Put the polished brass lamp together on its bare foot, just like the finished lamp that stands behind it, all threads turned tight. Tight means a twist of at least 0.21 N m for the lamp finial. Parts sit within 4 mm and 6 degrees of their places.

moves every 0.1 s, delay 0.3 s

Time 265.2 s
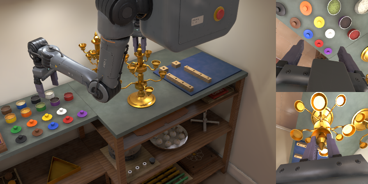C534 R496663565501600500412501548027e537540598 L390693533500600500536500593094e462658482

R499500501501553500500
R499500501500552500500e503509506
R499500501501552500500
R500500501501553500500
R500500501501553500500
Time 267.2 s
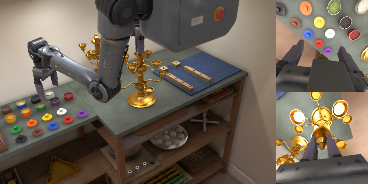C534 R496663565500600500520500402027e544564611 L390693533500600500536500593094e462658482

hold
hold
R500500501500500500511
hold
hold
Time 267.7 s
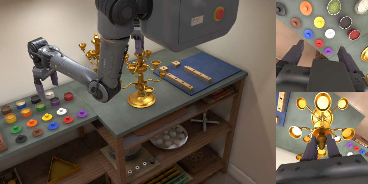C534 R496663565500600500472500404027e545568612 L390693533500600500536500593094e462657482

hold
R500500499501495500500
R500500499500476500500e498493498
R500500500500455500500
R500500501500445500500
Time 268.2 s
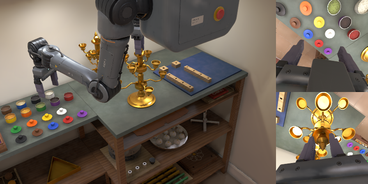C534 R496663565500600500472500404038e545568612 L390693533500600500536500593094e462657482

R500500500500443500500e498487497
R500500499500443500500
R500500500500444500500
R500500500500444500500e498489497
R500500500500443500500
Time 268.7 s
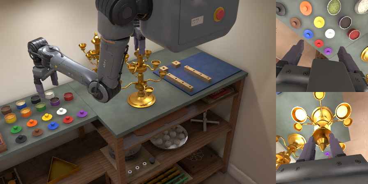C534 R496663565500600500549500413038e544563611 L390693533500600500536500593094e462658482

R500500500500443500500e497487495
R500500500500443500500
R500499500500443500500
R500500500500443500500e496487494
R500500500500443500500
